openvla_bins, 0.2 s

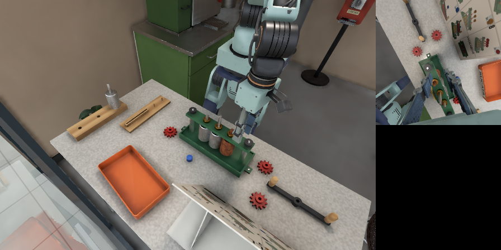R 166 20 603, -3 68 73, -72 49 -49, 39. Base. Camera 671, 2 -67 -75

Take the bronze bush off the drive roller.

110 98 139 129 122 122 72 128 128 128
